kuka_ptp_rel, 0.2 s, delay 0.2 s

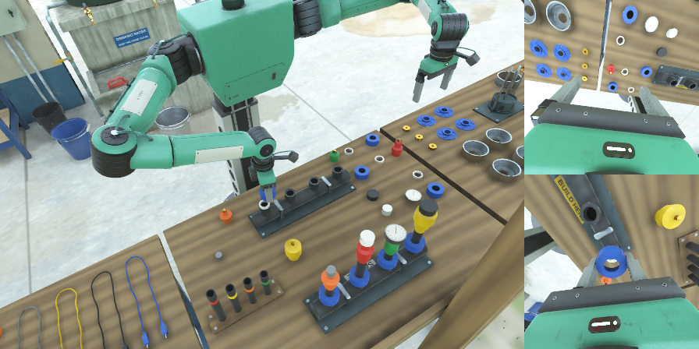R joints 92 38 -114 124 -102 71 -165, 435 -137 158, 1 0 -100, 96 -29 1, 52. L joints 111 79 -107 112 95 -91 33, 489 454 321, 0 0 -100, 0 -100 0, 110. Torso joints 772. Base. Camera 1093 -414 983, -64 26 -72, 48 87 -11

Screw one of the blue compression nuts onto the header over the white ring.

R: PTP_REL {A1 -1.60, A2 0.69, A3 -1.09, A4 -0.28, A5 -2.31, A6 -1.02, A7 -0.11}
R: GRIP(47.7)
L: PTP_REL {A1 -0.01, A2 0.04, A3 -0.01, A4 -0.01, A5 -0.01, A6 0.01, A7 -0.05}
